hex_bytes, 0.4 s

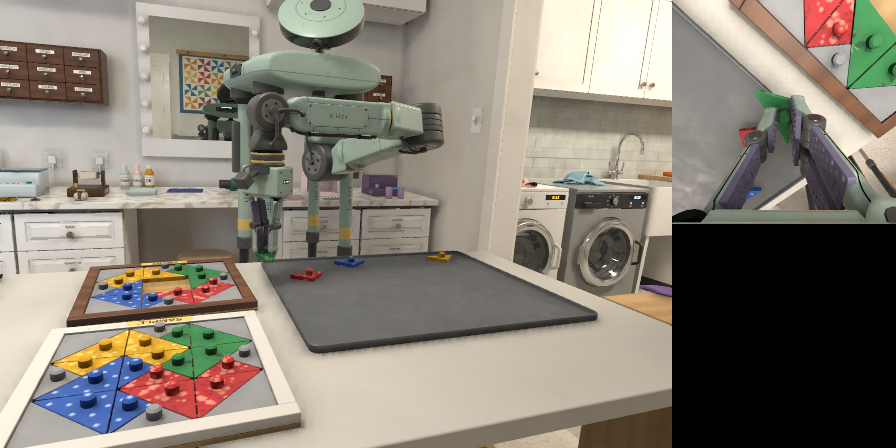R -125 204 840, 1 100 1, -89 0 47, 12. Base. Camera 293, 1 19 98, 100 -4 0

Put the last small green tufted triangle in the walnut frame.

B2AB7085B7FA7FE595FFF800800800
